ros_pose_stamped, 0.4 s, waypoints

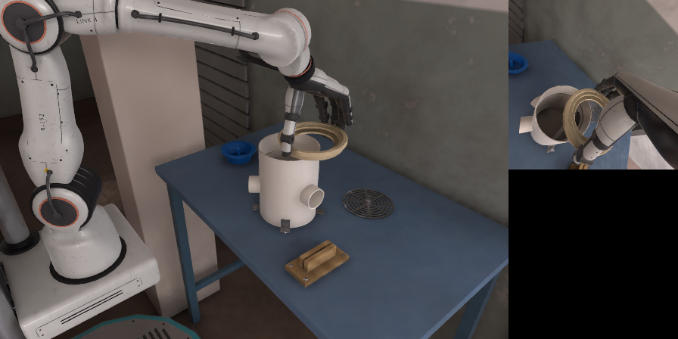R 578 -188 248, 1 -1 -100, 98 21 1, 136, tips 21 -23 171, 31 154 174, 6 156 175, -17 151 172, -40 145 147. Base. Camera -14 -768 664, 50 69 -53, 80 -60 -2
pose: {position: {x: 0.5783, y: -0.1878, z: 0.2484}, orientation: {x: 0.628, y: 0.778, z: 0.000, w: 0.006}}
gripper: {position: 0.1363}
thumb: {thumb_x: 0.0208, thumb_y: -0.0228, thumb_z: 0.1713}
index: {index_x: 0.0305, index_y: 0.1543, index_z: 0.1738}
middle: {middle_x: 0.0060, middle_y: 0.1560, middle_z: 0.1747}
ring: {ring_x: -0.0175, ring_y: 0.1511, ring_z: 0.1719}
little: {little_x: -0.0397, little_y: 0.1452, little_z: 0.1469}
base: {forward: 0.0000, left: 0.0000, turn_left: 0.000}

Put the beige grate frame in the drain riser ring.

pose: {position: {x: 0.5583, y: -0.1280, z: 0.2433}, orientation: {x: 0.614, y: 0.790, z: 0.000, w: 0.002}}
thumb: {thumb_x: 0.0168, thumb_y: -0.0093, thumb_z: 0.1735}
index: {index_x: 0.0291, index_y: 0.1382, index_z: 0.1785}
middle: {middle_x: 0.0054, middle_y: 0.1461, middle_z: 0.1764}
ring: {ring_x: -0.0165, ring_y: 0.1437, ring_z: 0.1737}
little: {little_x: -0.0400, little_y: 0.1466, little_z: 0.1464}
base: {forward: -0.0001, left: 0.0002, turn_left: 0.000}
